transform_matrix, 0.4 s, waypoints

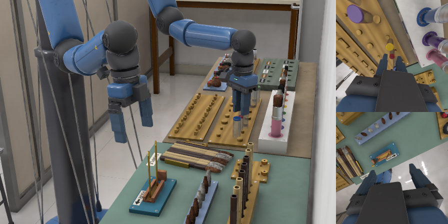R 520 -390 199, 12 0 -99, 0 -100 0, 94. L 560 110 79, 0 0 -100, 92 -38 0, 26. Base. Camera 1201 -1242 704, -52 76 -39, 83 56 -2
right matrix: 0.993 0.001 0.118 0.520 0.001 -1.000 -0.003 -0.390 0.118 0.003 -0.993 0.199; gripper: 0.094
left matrix: 0.383 0.924 -0.001 0.560 0.924 -0.383 0.000 0.110 0.000 -0.001 -1.000 0.079; gripper: 0.026
base: 0.000 0.000 0.000

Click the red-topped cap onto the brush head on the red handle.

left matrix: 0.384 0.924 -0.001 0.561 0.924 -0.384 0.000 0.110 0.000 -0.001 -1.000 0.039
